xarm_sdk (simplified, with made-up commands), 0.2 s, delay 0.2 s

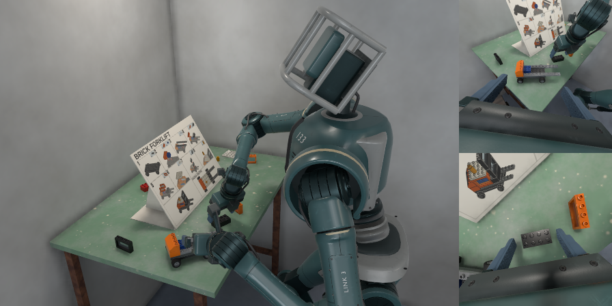R 395 -93 43, 34 -25 -90, -59 -80 0, 82. L 336 206 172, 51 -70 -49, -85 -48 -20, 110. Base. Camera 40 964 802, 26 -87 -43, -96 -28 -3
right.set_servo_cartesian([395.4, -93.3, 42.8, -180.0, -25.3, -36.4])
right.set_gripper_position(633)
left.set_servo_cartesian([335.9, 206.4, 171.6, -157.9, -57.8, -79.5])
left.set_gripper_position(850)
base.move(0.0, 0.0, 0.0)

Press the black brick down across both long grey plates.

right.set_servo_cartesian([395.5, -92.6, 22.8, -180.3, -24.9, -35.7])
right.set_gripper_position(563)
left.set_servo_cartesian([336.1, 206.5, 171.5, -157.9, -57.8, -79.5])
base.move(0.1, -0.2, 0.0)
